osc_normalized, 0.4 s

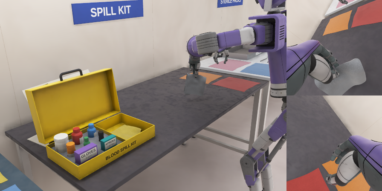R 457 -234 173, 0 0 -100, 83 56 0, 36, tips 15 21 124, 24 72 125, 6 72 125, -10 40 66. L 422 170 171, 0 0 -100, -61 79 0, 0, tips 16 -43 122, 24 -59 125, 6 -58 125, -10 -43 56. Base. Camera -435 1577 649, 64 -69 -35, -74 -67 -4

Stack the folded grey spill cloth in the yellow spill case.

[0.000, 0.000, 0.000, 0.000, 0.000, 0.000, 0.26, 0.000, 0.000, 0.000, 0.000, 0.000, 0.000, 0.000, 0.000, 0.000, 0.000, 0.000, 0.000, -0.121, 0.321, 0.003, 0.000, 0.012, 0.327, 0.99, 0.000, 0.000, 0.000, -0.002, 0.006, -0.005, 0.000, 0.000, 0.000, 0.000, 0.000, 0.000, 0.000, 0.000, 0.000]
